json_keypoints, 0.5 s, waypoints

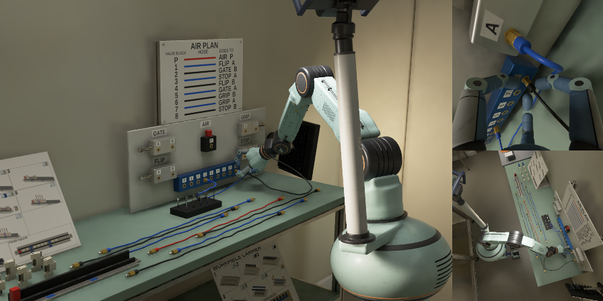R 682 -267 67, 82 -1 -58, -57 3 -82, 26, tips 0 -22 133, 19 11 133, -17 10 133. Base. Camera -790 1548 659, 63 -74 -21, -76 -65 1
{"arm": {"points": [583.8, -266.3, 136.3, 695.2, -267.8, 86.1, 668.6, -266.3, 48.3], "thumb": [0.0, -22.1, 133.5], "index": [18.6, 11.5, 132.5], "middle": [-16.8, 9.8, 132.5]}, "base": [0.0, 0.0, 0.000]}

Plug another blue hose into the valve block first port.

{"arm": {"points": [531.4, -224.0, 185.2, 612.3, -267.6, 105.2, 587.3, -244.5, 78.8], "thumb": [0.0, -20.1, 133.5], "index": [16.7, 9.4, 132.5], "middle": [-17.4, 9.6, 132.2]}, "base": [0.2, 0.0, 0.000]}
